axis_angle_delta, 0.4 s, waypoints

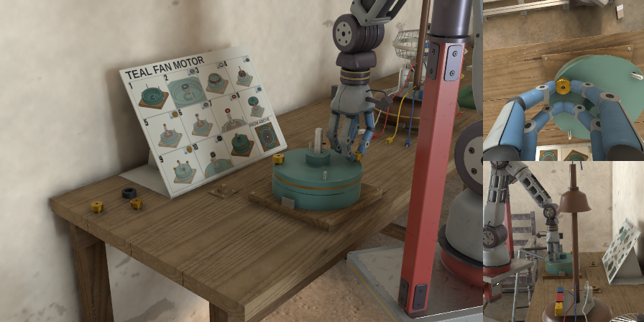R 655 106 108, 1 0 -100, -47 88 0, 17, tips 18 -16 146, 18 16 146, -18 5 142, -18 -5 142. Base. Camera -348 608 530, 90 -23 -38, -26 -97 0

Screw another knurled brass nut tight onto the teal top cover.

position: 0.0 -1.7 0.0; rotation: 0.01 0.00 -1.00 56.4; gripper: 0.2; thumb: 0.0 2.2 -1.1; index: 0.0 -3.1 -1.5; middle: 0.0 -1.9 -1.2; ring: 0.0 2.0 -1.1
base: 0.0 0.0 0.0
